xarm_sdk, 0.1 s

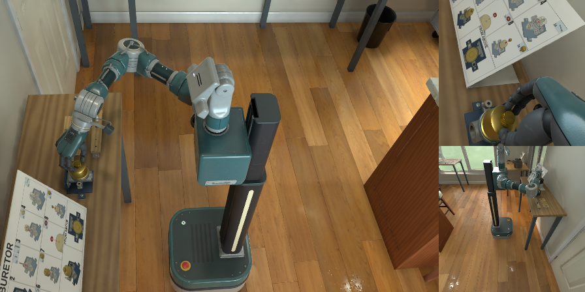R 502 6 982, 0 1 -100, 67 74 1, 28, tips 15 25 124, 24 68 125, 6 69 126, -10 40 66, -22 39 59. Base. Camera 217 815 2193, -13 -58 -81, -99 9 9
arm.set_servo_cartesian([502.2, 5.6, 982.0, 179.6, -0.3, 137.8])
arm.set_gripper_position(249)
arm.move_thumb(14.6, 25.5, 124.4)
arm.move_index(23.5, 68.4, 125.2)
arm.move_middle(5.9, 68.8, 125.5)
arm.move_ring(-10.1, 40.3, 66.1)
arm.move_little(-21.7, 39.2, 59.2)
base.move(0.0, 0.0, 0.0)

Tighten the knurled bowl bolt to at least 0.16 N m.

arm.set_servo_cartesian([503.2, 6.9, 981.6, 179.1, -0.2, 163.3])
arm.set_gripper_position(246)
arm.move_thumb(14.3, 25.6, 124.4)
arm.move_index(23.4, 68.5, 125.4)
arm.move_middle(5.4, 68.7, 125.5)
arm.move_ring(-9.6, 40.5, 65.6)
arm.move_little(-21.5, 39.2, 59.3)
